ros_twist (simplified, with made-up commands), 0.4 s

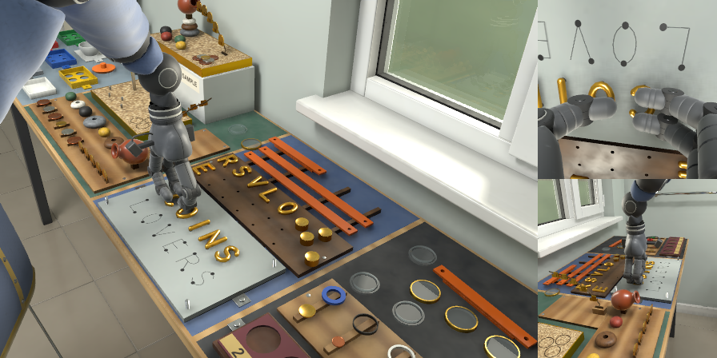R 477 173 11, 7 -10 -99, -53 84 -12, 18, tips 0 -23 159, 15 17 158, -15 17 158. Base. Camera 596 -679 623, 6 83 -55, 100 -6 2

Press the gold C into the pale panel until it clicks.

twist: {linear: {x: 0.095, y: 0.092, z: 0.084}, angular: {x: 0.08, y: 0.03, z: 0.00}}
gripper: {position: 0.033}
thumb: {thumb_x: 0.000, thumb_y: 0.000, thumb_z: 0.000}
index: {index_x: 0.000, index_y: -0.012, index_z: -0.007}
middle: {middle_x: 0.000, middle_y: -0.013, middle_z: -0.009}
cmd_vel: {linear: {x: 0.000, y: 0.000}, angular: {z: 0.000}}
